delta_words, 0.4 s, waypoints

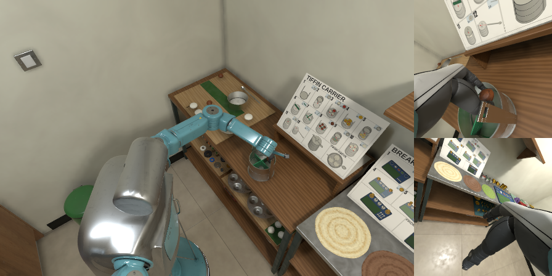R 11 895 93, 0 100 0, 100 0 -5, 96, tips 15 -12 123, 21 106 124, 4 106 125. L 220 1078 784, 5 100 -6, -22 -5 -97, 16, tips 15 -25 125, 16 -67 126, 6 -45 66. Base. Camera 1947, -6 75 65, 100 9 0

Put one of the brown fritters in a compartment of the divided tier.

R right 1 down 1 tipaway 0t500500500i500500500 L down 29 near 1 tipaway 0 close 14t501495499i501505499m500500500 B500501500
